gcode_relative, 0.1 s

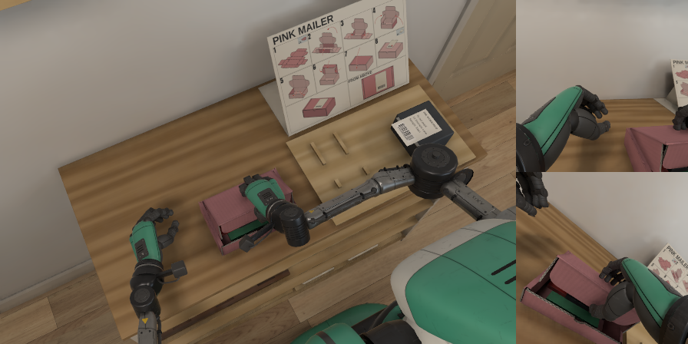R 494 154 910, 22 1 -98, 98 5 22, 55, tips 15 11 124, 21 81 125, 4 82 125, -13 82 122, -28 83 110. L 531 349 952, 42 -63 -65, -90 -21 -38, 12, tips 15 -34 124, 21 -60 125, 4 -60 126, -13 -61 121, -27 -63 109. Base. Camera 90 361 2004, 39 -21 -90, -45 -89 1

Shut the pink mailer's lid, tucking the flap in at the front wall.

T1 G91 G1 X-1.5 Y1.0 Z-2.4 A0.1 B-0.7 C0.0 S40.3
T1 M100 (thumb) 0.0 -1.7 0.0
T1 M100 (middle) -0.2 0.8 0.9
T1 M100 (ring) 0.0 -1.9 0.1
T2 G91 G1 X2.9 Y1.1 Z0.8 A2.0 B-0.3 C-2.7 S11.8
